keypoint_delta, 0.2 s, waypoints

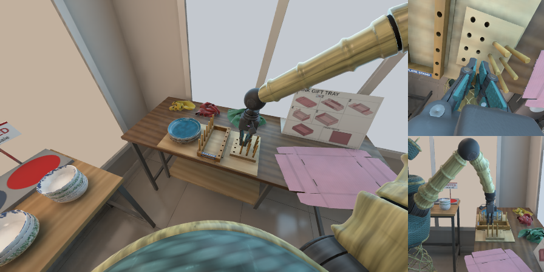R 204 492 493, 0 100 0, 94 0 -35, 9. Base. Head -11 43. Camera 611, 0 68 73, 100 0 0

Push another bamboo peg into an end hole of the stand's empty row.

R500499500508499497491499503 B500500500
